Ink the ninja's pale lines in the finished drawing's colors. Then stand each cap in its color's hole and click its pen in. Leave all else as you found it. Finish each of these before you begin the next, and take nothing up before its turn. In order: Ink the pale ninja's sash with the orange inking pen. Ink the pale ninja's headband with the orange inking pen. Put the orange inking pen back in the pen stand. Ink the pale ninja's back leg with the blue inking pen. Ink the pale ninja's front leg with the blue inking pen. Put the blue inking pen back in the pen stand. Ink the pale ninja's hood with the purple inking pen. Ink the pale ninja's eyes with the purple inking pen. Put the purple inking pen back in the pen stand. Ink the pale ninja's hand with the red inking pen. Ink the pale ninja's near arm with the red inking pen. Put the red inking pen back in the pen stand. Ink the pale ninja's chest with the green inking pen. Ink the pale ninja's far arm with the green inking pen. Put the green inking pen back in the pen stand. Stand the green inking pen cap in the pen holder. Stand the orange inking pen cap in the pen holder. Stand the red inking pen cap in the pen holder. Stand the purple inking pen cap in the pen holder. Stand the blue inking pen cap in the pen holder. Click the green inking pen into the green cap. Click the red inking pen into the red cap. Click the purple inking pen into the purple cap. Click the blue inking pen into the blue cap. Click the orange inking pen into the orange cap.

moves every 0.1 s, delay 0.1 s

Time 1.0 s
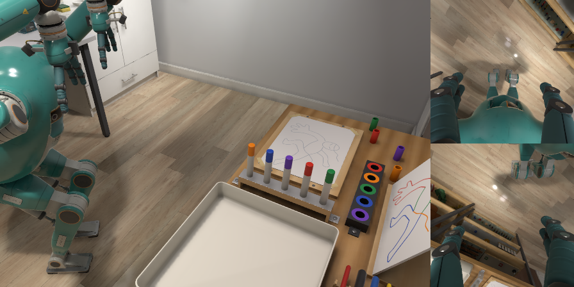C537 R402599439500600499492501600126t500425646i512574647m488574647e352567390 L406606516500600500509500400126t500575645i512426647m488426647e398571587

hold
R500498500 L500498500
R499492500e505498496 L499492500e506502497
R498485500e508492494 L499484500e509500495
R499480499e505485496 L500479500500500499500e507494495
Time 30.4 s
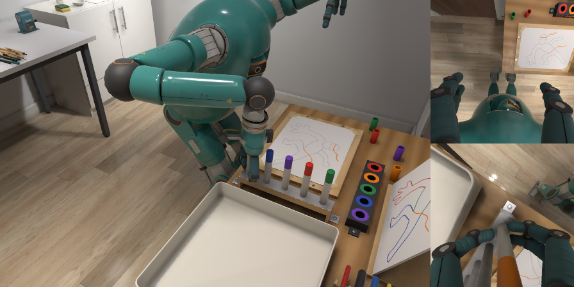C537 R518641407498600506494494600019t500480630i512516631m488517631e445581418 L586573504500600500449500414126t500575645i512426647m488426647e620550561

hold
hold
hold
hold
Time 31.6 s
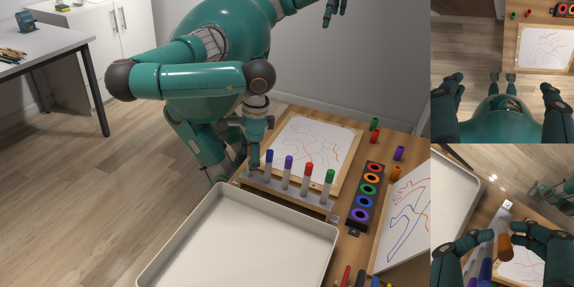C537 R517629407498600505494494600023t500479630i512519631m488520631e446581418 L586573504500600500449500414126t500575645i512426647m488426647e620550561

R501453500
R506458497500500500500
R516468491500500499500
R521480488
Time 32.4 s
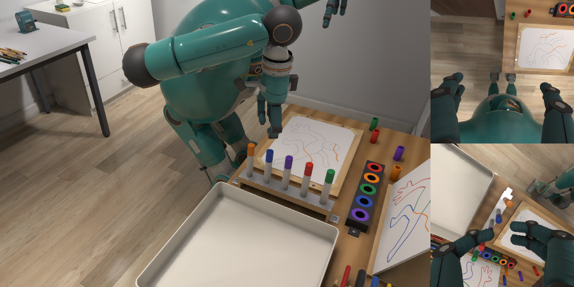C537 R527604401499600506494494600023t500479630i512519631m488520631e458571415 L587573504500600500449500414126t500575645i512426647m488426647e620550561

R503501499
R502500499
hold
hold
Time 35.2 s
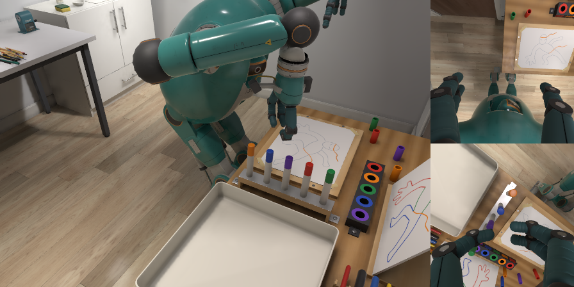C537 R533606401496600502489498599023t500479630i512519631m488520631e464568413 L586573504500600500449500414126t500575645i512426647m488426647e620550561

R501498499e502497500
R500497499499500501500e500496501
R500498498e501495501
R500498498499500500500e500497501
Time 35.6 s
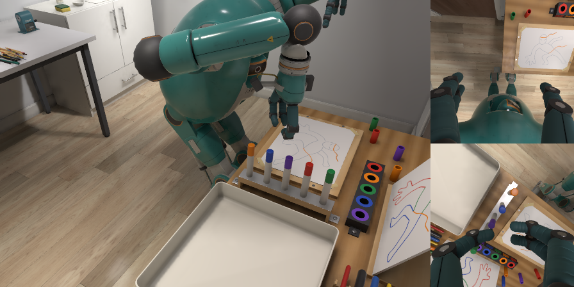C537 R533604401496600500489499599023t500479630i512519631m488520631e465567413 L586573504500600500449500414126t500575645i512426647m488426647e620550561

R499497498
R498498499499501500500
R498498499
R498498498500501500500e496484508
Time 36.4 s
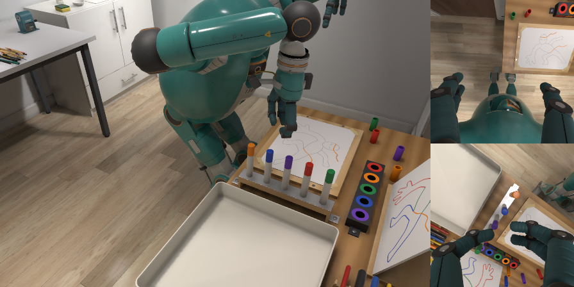C537 R532603399495600499491501600023t500479630i512519631m488520631e464564415 L586574504500600500449500414126t500575645i512426647m488426647e620550561

R497499499501501499500e497501500
R497500500501501500500
R497500500501501500500
R497501500
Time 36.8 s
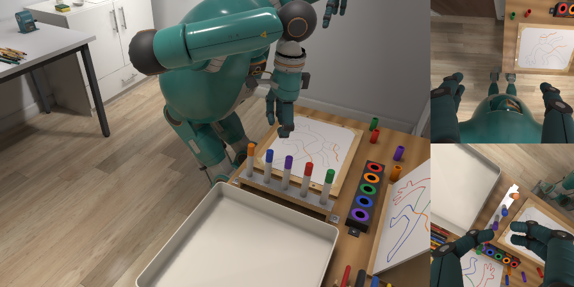C537 R530602399496600500493500600023t500479630i512519631m488520631e462564415 L586574504500600500449500414126t500575645i512426647m488426647e620550561

R497501500501501499500e496502500
R497501500
R498500501501500499500
R498501501502500499500
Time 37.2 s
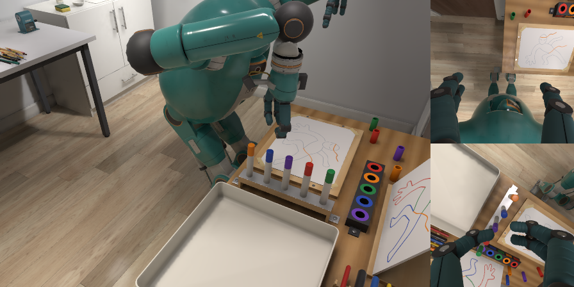C537 R529603399497600501494499600023t500479630i512519631m488520631e461565415 L586573504500600500449500414126t500575645i512426647m488426647e620550561

R499502501e498502500
R499502501501501499500e499504499
R499501501e499504499
R499501501501500500500
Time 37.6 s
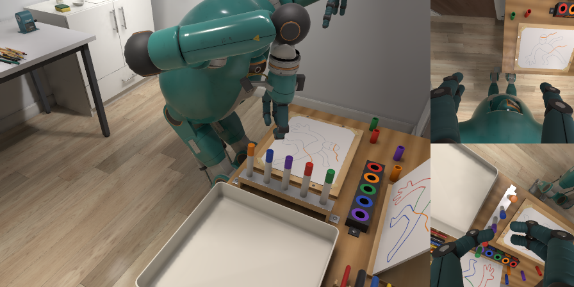C537 R528603400499600503494497600023t500479630i512519631m488520631e460566416 L586573504500600500449500414126t500575645i512426647m488426647e620550561

R499501501
R499502501501500500500
R500501501501500499500
R500501501
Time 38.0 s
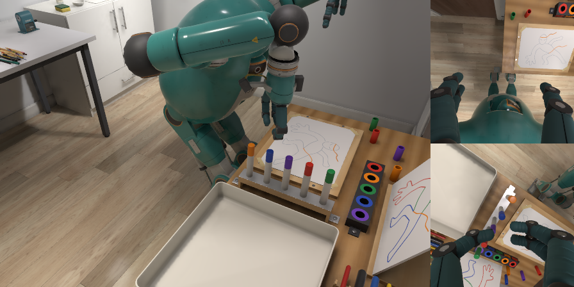C537 R528604400499600504494496600023t500479630i512519631m488520631e459566416 L586573504500600500449500414126t500575645i512426647m488426647e620550561

hold
R500501501501500500500
hold
R500500500
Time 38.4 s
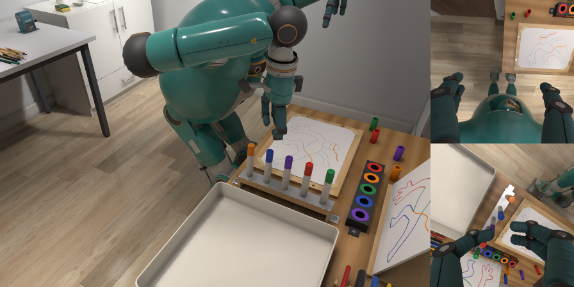C537 R528604400499600505494495600023t500479630i512519631m488520631e459566416 L586573504500600500449500414126t500575645i512426647m488426647e620550561

hold
hold
R500504500
R500510500
R499520500
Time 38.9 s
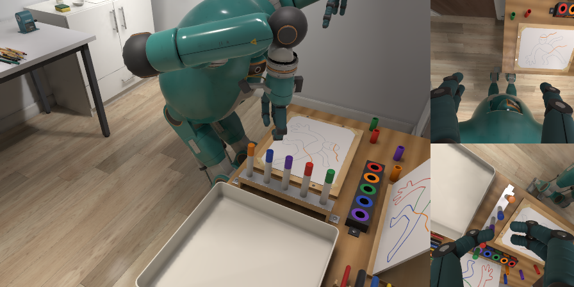C537 R528605401500600506494494600023t500479630i512519631m488520631e459566416 L586573504500600500449500414126t500575645i512426647m488426647e620550561

R499529500
R499535500
R499537500
R500539500
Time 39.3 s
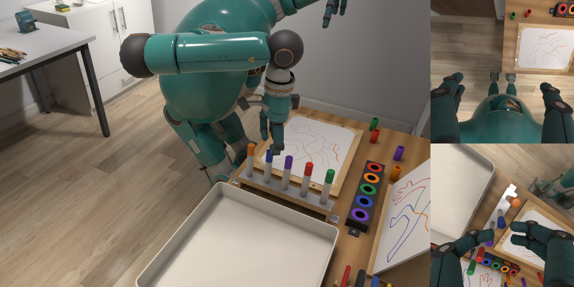C537 R528617401499600506494494600023t500479630i512519631m488520631e457567417 L586573504500600500449500414126t500575645i512426647m488426647e620550561

R500539500
R500536500
R500530500
R500522500
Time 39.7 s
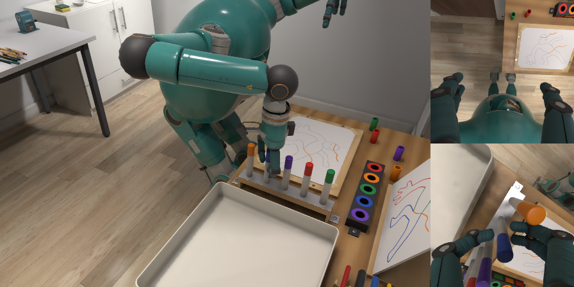C537 R528634400499600506494494600023t500479630i512519631m488520631e457567417 L586573504500600500449500414126t500575645i512426647m488426647e620550561

R500515500t500505500i500496500m500496500
R500510500t500506500i500495500m500495500
R500507500i500495500m500495500
R500504500t500504500i500495500m500495500
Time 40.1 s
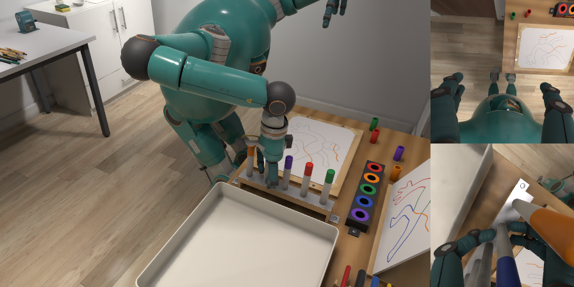C537 R528641400499600506494494600018t500482630i512517631m488518631e458568416 L586573504500600500449500414126t500575645i512426647m488426647e620550561

Rt500498500i500495500m500495500
Ri500495500m500495500
Ri500495500m500495500
Ri500499500m500495500
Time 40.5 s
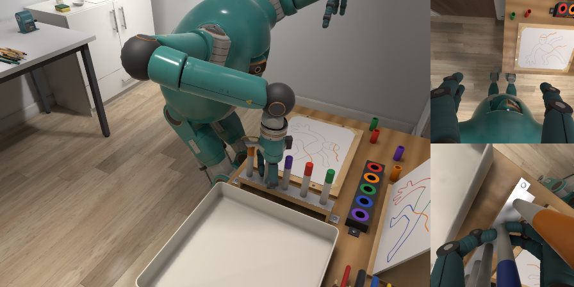C537 R528642400500600506494494600012t500483630i512511631m488511631e458568416 L586573504500600500449500414126t500575645i512426647m488426647e620550561

Rt500501500m500499500
Rt500508496i500495496m500496497
Rt500514492i500489493m500491493
Rt500517489i500485491m500487491
Rt500515490
Rt500516490i500484491m500486492
R500497500
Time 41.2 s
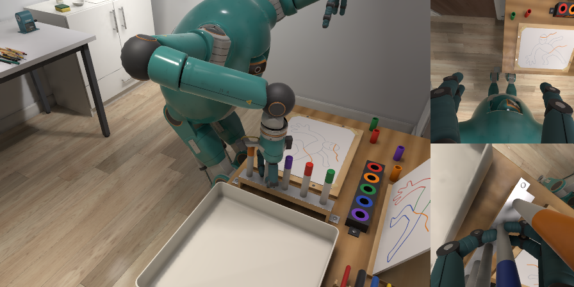C537 R528642401500600506494494600007t500486629i512511631m488510630e458568416 L586573504500600500449500414126t500575645i512426647m488426647e620550561

R500490500m500486491
R500479499t500515491i500485491m500487492
R499470502t500512493i500488493m500490494
R499472515
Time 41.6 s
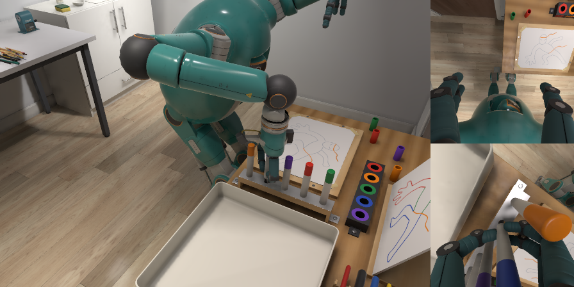C537 R528635400500600506494494600007t500485629i512510631m488509631e457567416 L586573504500600500449500414126t500575645i512426647m488426647e620550561

R500479529
R509490537
R521499540501498500500
R534505536502497500500
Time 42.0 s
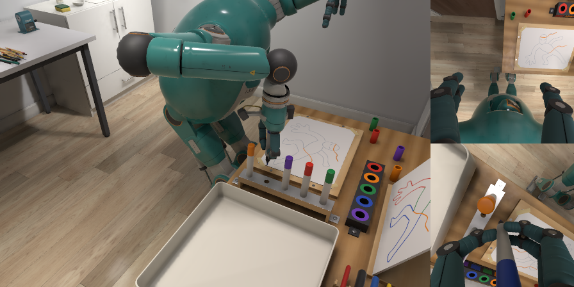C537 R531628413500600505494495600007t500485629i512510631m488509631e456566418 L586573504500600500449500414126t500575645i512426647m488426647e620550561

R543507529502497500500
R546507526502496500500e551504483
R546507526502496500500e553503487
R542506523501497500500e549502492
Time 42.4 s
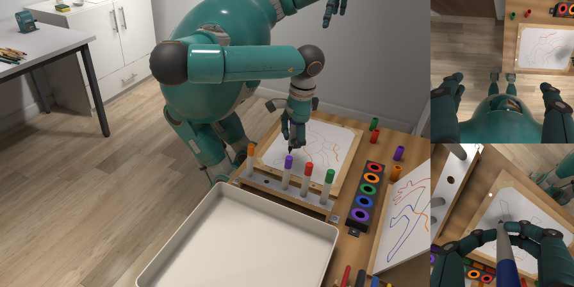C537 R549631426499600508488492599007t500485629i512510631m488509631e474568410 L586573504500600500449500414126t500575645i512426647m488426647e620550561

R536507521501498500500
R525507514501498499500
R515509508
R507508504
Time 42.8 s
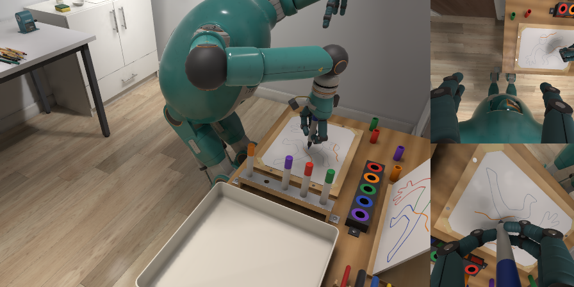C537 R563634434498600509485491598007t500485629i512510631m488509631e492569407 L587573504500600500449500414126t500575645i512426647m488426647e620550561

R502506501
R500504500
R499503500
hold
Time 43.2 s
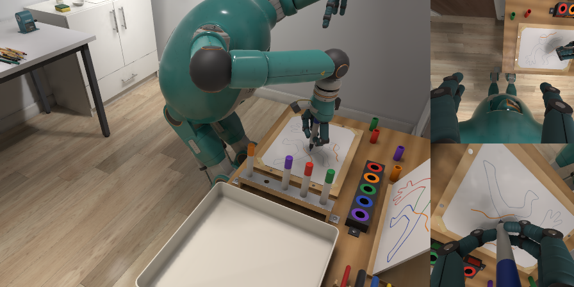C537 R564636434499600509485491598007t500485629i512510631m488509631e494571407 L586573504500600500449500414126t500575645i512426647m488426647e620550561

hold
hold
R500502500
R500505500501500501500
R500505501
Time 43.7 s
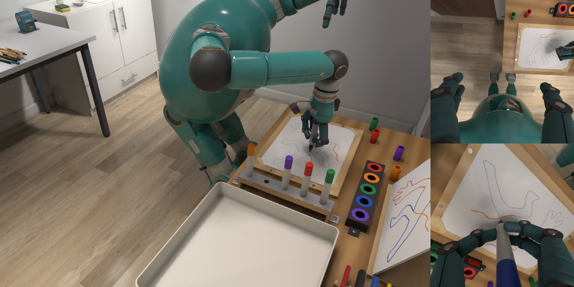C537 R564637434499600509485491598007t500485629i512510631m488509631e494571407 L586573504500600500449500414126t500575645i512426647m488426647e620550561

R500504500500500500500
R499504500
R499503500
hold
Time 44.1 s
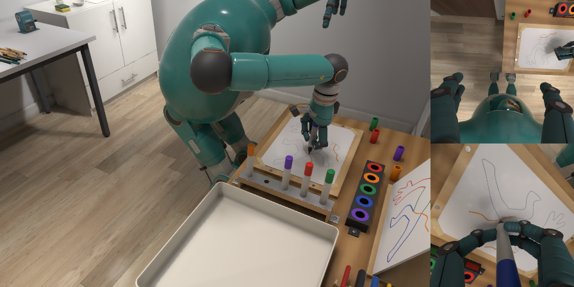C537 R564639434498600509485490598007t500485629i512510631m488509631e494571407 L586573504500600500449500414126t500575645i512426647m488426647e620550561

R500501500
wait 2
R499501499i500487492m500490493
R497501497
R493501495i500487491m500489493
R490501494t500514492i500485491m500488492
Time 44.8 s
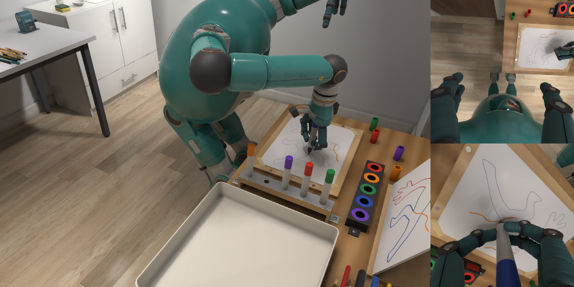C537 R564639434498600509485490598007t500485629i512510631m488509631e494572407 L586573504500600500449500414126t500575645i512426647m488426647e620550561

R488501493t500515490i500484489m500487491
R486501492t500516490m500486491
R486501492
R486501493
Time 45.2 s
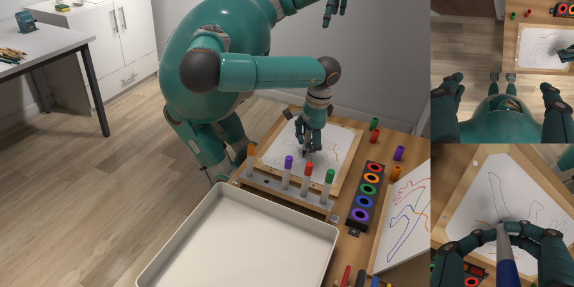C537 R558639431499600510485490598007t500485629i512510631m488509631e488571407 L586573504500600500449500414126t500575645i512426647m488426647e620550561

R485501494
R485501494
R485501495
R484501496
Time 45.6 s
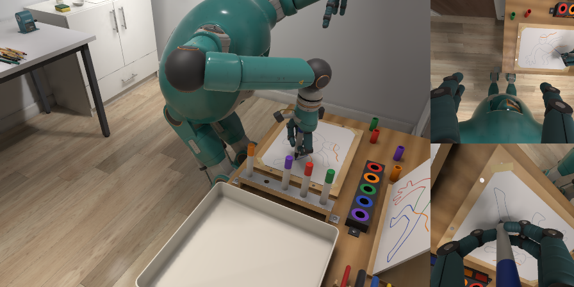C537 R552639428499600510485490598007t500485629i512510631m488509631e481571408 L586573504500600500449500414126t500575645i512426647m488426647e620550561

R484501496
R484501496
R484501496
R484501495
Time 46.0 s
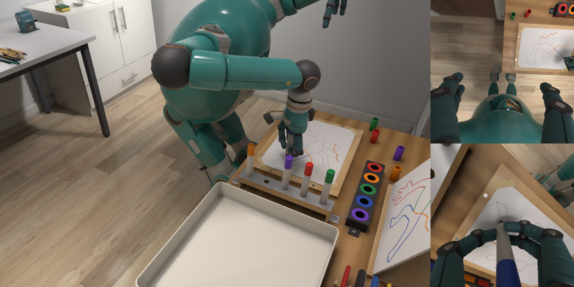C537 R545639427499600510485490598007t500485629i512510631m488509631e473570410 L586573504500600500449500414126t500575645i512426647m488426647e620550561

R485501495
R487501495
R490501496
R492501497
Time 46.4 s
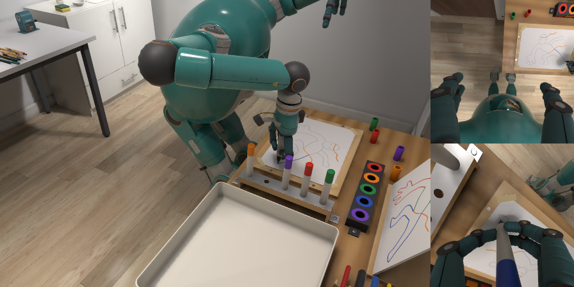C537 R539639425499600510485490598007t500485629i512510631m488509631e467569412 L586573504500600500449500414126t500575645i512426647m488426647e620550561

R494501500
R496501503
R500501505
R503501507
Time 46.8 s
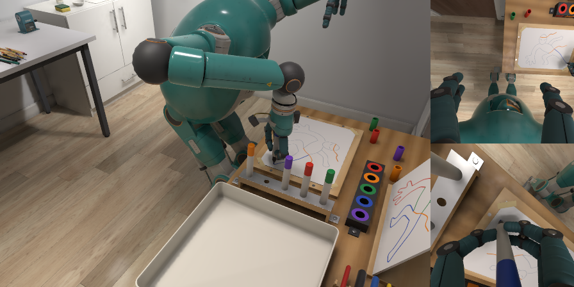C537 R537639425499600510485490598007t500485629i512510631m488509631e464568413 L586573504500600500449500414126t500575645i512426647m488426647e620550561

R504501509
R505501510
R506501509
R507501506
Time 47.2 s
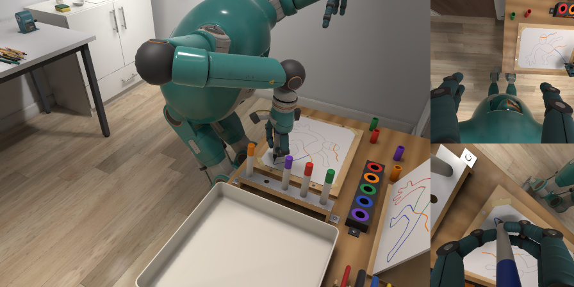C537 R538639428498600509485490598007t500485629i512510631m488509631e466569412 L586573504500600500449500414126t500575645i512426647m488426647e620550561

R509501503
R511501502
R513501502
R514501504
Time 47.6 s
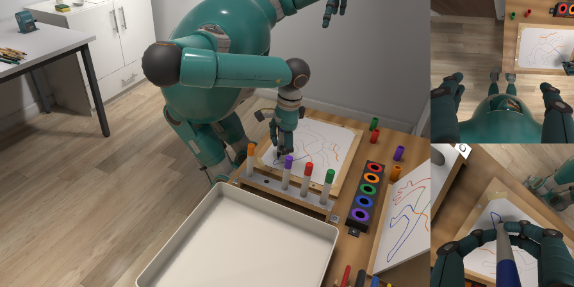C537 R541639430498600510485490598007t500485629i512510631m488509631e470569411 L586573504500600500449500414126t500575645i512426647m488426647e620550561

R515501505
R515501506
R516501506
R516501507e518500497
